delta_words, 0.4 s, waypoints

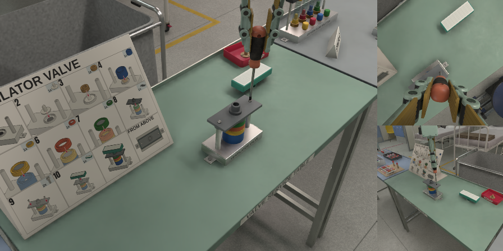R 155 450 812, 0 100 0, 100 0 -1, 31. Camera 736, 0 66 75, 100 0 0

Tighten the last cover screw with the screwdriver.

R left 1 down 3 away 2 cw 40 close 31
